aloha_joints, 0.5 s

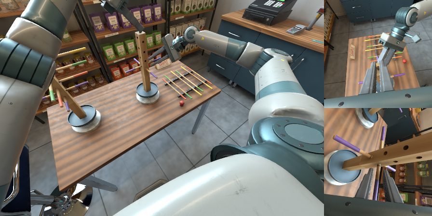R joints 70 62 -67 94 -72 47 -94, 723 -304 1026, 48 65 -59, 70 12 70, 26. L joints 92 -13 -47 45 -100 86 -30, 718 -256 1211, 6 -64 -77, -100 -10 0, 9. Torso joints 703. Base. Camera 122 -40 1421, 54 -30 -79, -49 -87 0
[1.613, -0.221, -0.824, 0.786, -1.745, 1.500, -0.515, 0.07, 1.225, 1.090, -1.175, 1.643, -1.260, 0.822, -1.642, 0.21, 0.703, 0.000, 0.000, 0.000]

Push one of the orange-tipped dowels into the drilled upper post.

[1.613, -0.221, -0.825, 0.788, -1.746, 1.499, -0.514, 0.00, 1.251, 1.143, -1.154, 1.676, -1.240, 0.859, -1.615, 0.21, 0.703, 0.000, 0.000, 0.000]
